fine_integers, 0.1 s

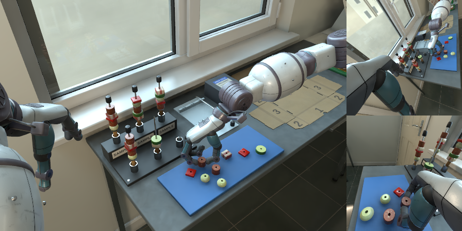R 605 -9 822, -23 25 -94, 73 68 0, 12, tips 24 34 133, 26 77 135, 9 54 92. L 693 384 1117, 0 0 -100, -54 84 0, 119, tips 22 14 152, 30 -130 154, 6 -130 154. Base. Camera 207 548 1576, 53 -57 -62, -75 -66 -3
60476,-896,82177,-11229,-25820,-1926,1161,2421,3356,13287,2638,7676,13515,872,5437,9206,69332,38374,111713,8795,-30130,-8,11900,2152,1355,15194,2991,-12968,15357,582,-13019,15446,0,0,0

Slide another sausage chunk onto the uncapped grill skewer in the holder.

60959,-904,84677,-11459,-25736,-1968,0,2519,3819,13195,2696,7325,13352,870,5433,8869,69325,38387,111718,8795,-30132,-6,11900,2152,1354,15194,2991,-12968,15357,582,-13019,15446,-6,13,0
